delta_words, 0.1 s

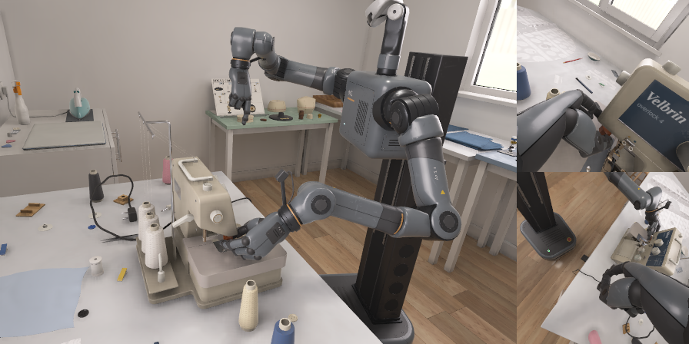R -59 239 1142, -28 83 49, 26 55 -79, 0, tips 35 77 95, 30 110 121, 6 40 65, -13 38 60. L -40 444 647, -74 51 43, 36 -24 90, 6, tips 15 -30 124, 25 -60 125, 6 -45 64, -14 -43 57. Base. Camera 1312, 2 38 92, 100 -6 0

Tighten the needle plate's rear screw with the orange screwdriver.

R right 0t500500500i500500500m500500500r500500500 L left 7 down 2 away 5 close 6t506476492i498523490m500500500r500500500 B500500500
